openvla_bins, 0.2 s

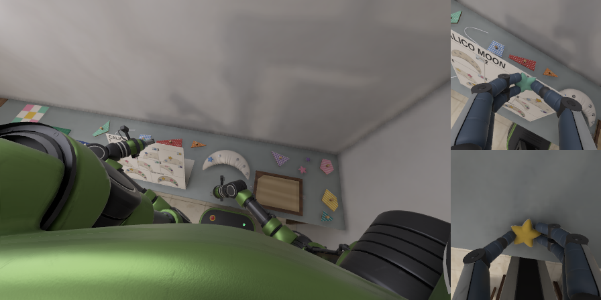R -22 257 949, -1 34 94, 100 -5 3, 32, tips 0 -25 145, 12 24 146, -12 24 147. L -363 -32 741, -4 -17 98, 97 -25 0, 14, tips 0 16 145, 12 -15 146, -12 -15 146. Base. Head 11 64. Camera 985, 0 -44 -90

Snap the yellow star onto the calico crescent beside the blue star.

128 128 128 128 128 128 51 128 128 128 128 126 128 128 126 128 128 128 128 128 128 128 0 128 128 128 128 128 128 128 128 128 128 128 128 128 128
